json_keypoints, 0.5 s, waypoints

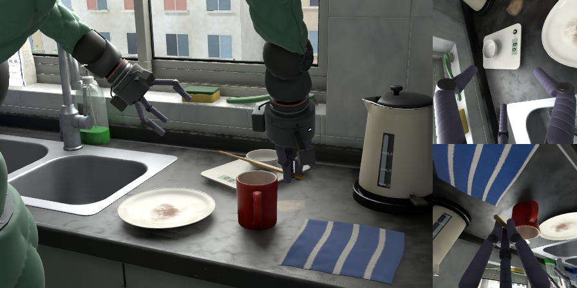R 535 -401 127, 34 8 -94, -86 42 -28, 10. L 705 -66 155, 32 -64 -69, -93 -7 -37, 102. Camera -396 -698 505, 86 41 -31, 42 -91 -4
{"right": {"points": [494.4, -410.2, 239.9, 548.1, -407.0, 131.6, 522.2, -394.2, 123.2]}, "left": {"points": [666.4, 11.1, 238.6, 648.4, -70.3, 133.0, 761.6, -61.8, 177.5]}}

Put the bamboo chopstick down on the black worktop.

{"right": {"points": [488.7, -410.8, 211.1, 537.8, -402.1, 101.5, 520.7, -393.1, 96.4]}, "left": {"points": [666.5, 11.3, 238.8, 648.2, -70.1, 133.2, 761.6, -61.6, 177.4]}}
